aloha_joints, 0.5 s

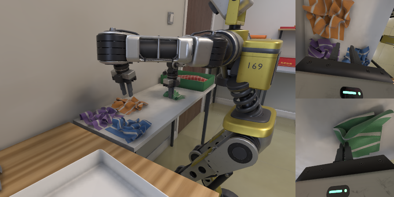R joints 66 43 -86 110 -111 84 78, 392 -156 15, 1 0 -100, -19 -98 -1, 4. L joints 95 56 -102 106 -80 71 -40, 433 201 124, 1 -24 -97, -100 -3 0, 31. Torso joints 339. Base. Camera -150 805 413, 57 -75 -35, -79 -61 1
[1.663, 0.971, -1.775, 1.855, -1.400, 1.245, -0.700, 0.28, 1.146, 0.756, -1.493, 1.912, -1.937, 1.466, 1.355, 0.04, 0.339, 0.000, 0.000, 0.000]

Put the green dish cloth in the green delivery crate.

[1.663, 0.971, -1.775, 1.855, -1.400, 1.245, -0.700, 0.28, 1.172, 0.749, -1.485, 1.914, -1.907, 1.521, 1.372, 0.00, 0.339, 0.000, 0.000, 0.000]
